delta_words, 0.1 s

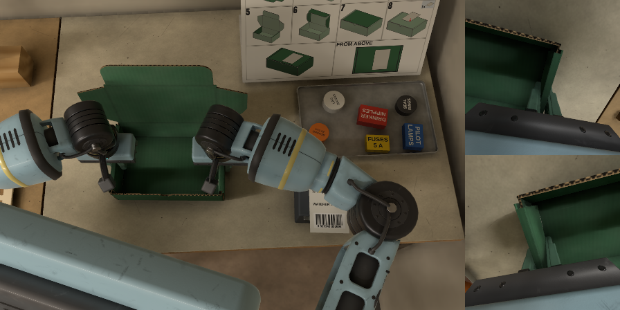R -37 963 314, -2 100 1, -100 -2 1, 14. L -260 945 315, 0 100 1, -100 0 1, 9. Base. Camera 978, -1 94 33, 100 1 0

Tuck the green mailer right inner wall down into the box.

R left 1 down 1 tipaway 0 close 5 L down 1 tipaway 0 close 3 B500500500
